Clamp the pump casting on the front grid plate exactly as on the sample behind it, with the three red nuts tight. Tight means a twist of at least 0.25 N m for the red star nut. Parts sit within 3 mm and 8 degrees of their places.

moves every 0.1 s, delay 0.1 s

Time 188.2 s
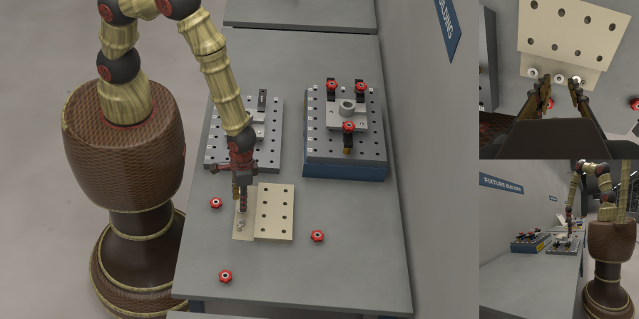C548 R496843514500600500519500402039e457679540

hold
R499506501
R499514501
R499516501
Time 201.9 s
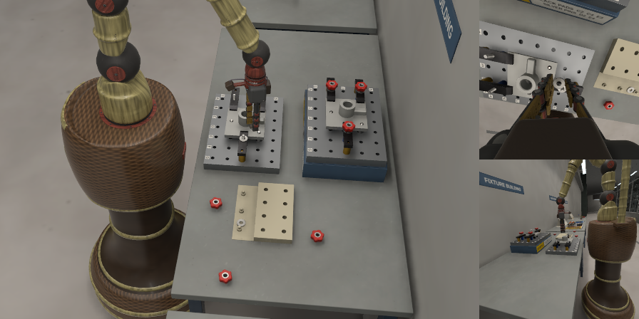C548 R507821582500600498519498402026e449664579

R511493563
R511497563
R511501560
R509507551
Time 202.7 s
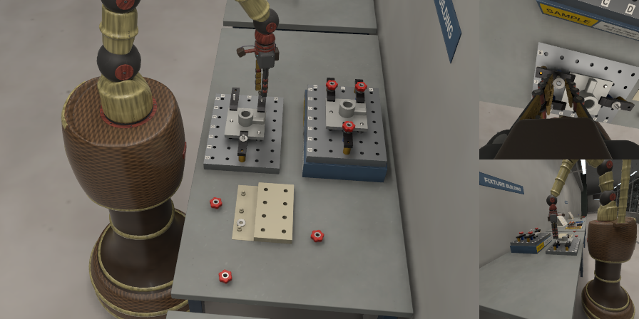C548 R515824624500600499519500402026e457670599

R499502500
hold
hold
hold
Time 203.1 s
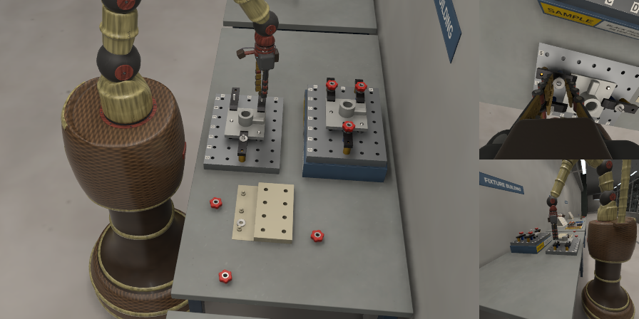C548 R515825625500600500519500402026e458671600

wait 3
R499498498
hold
R499498498
hold
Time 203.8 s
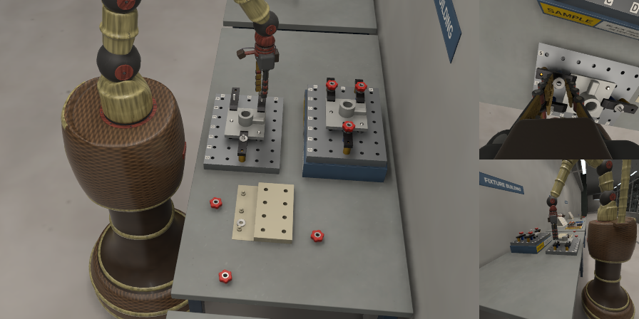C548 R515825624500600500519500402026e458671600

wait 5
R499502499
R498506499
R498507499
R499506499
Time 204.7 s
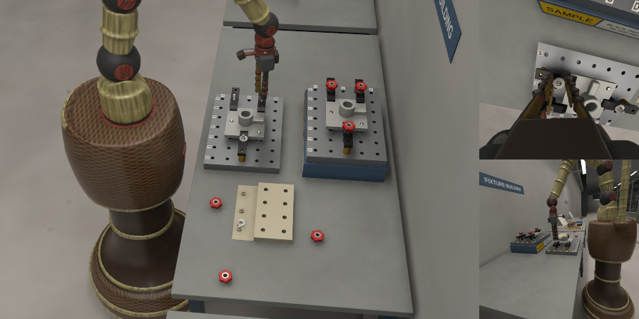C548 R515827624500600500519500402026e459672600

hold
hold
hold
hold
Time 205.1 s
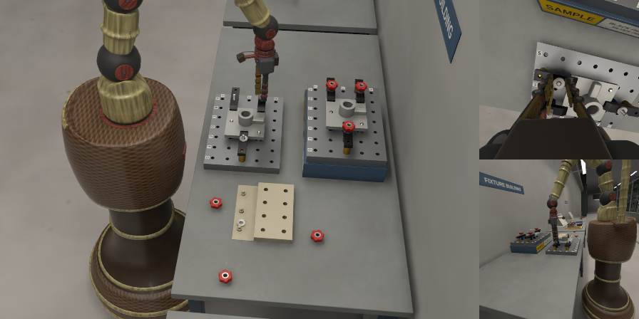C548 R515829624500600500519500402026e460673601

R499503500
R499507500
R499508499
R500506499
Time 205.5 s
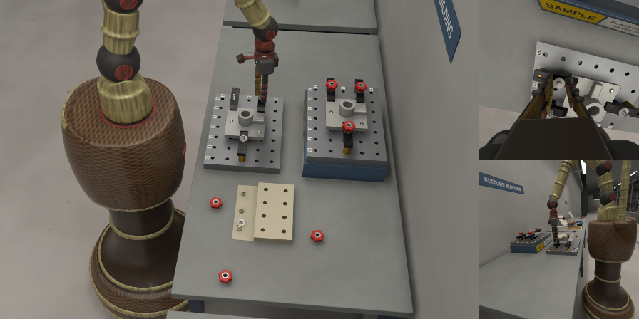C548 R515831624500600500519500402026e461674601

hold
hold
R498499499500500500512
hold
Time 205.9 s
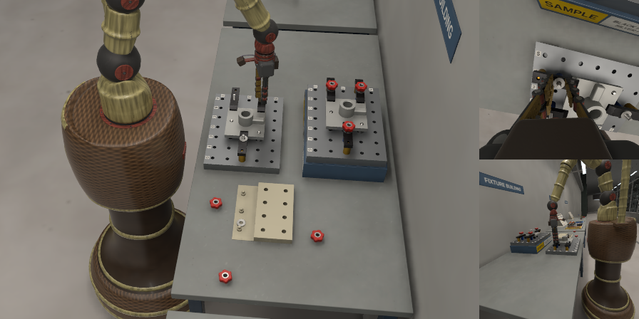C548 R515833624500600500519500402026e462675602

R499499499
hold
hold
hold
hold
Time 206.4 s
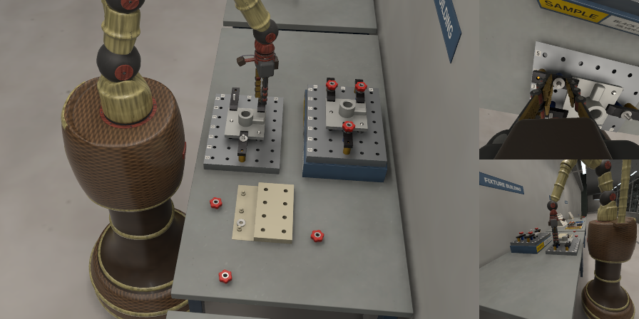C548 R515833624500600500519500402034e462675602

hold
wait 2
R499491499
R499484499
R499478497
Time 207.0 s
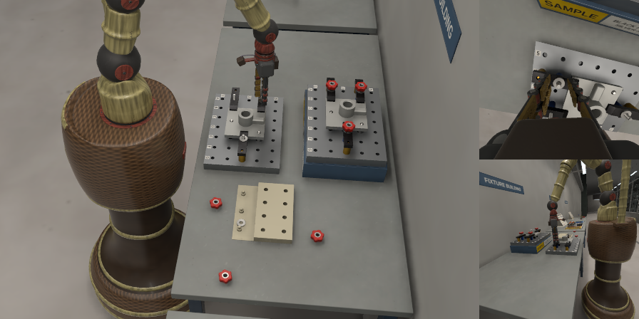C548 R515832624500600500519500402038e462675601

R498477493500499500500
R495480479500496500500
R493485463500493500500
R491490449500491500500
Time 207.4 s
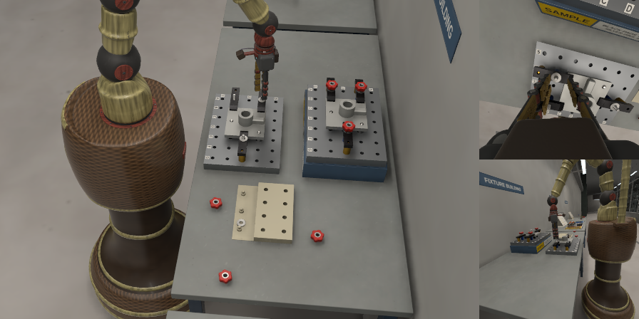C548 R515823620500600500521500402038e456669597

R490494441500490500500
R489499438499489500500
R490501437499488500500
R490503438499488500500
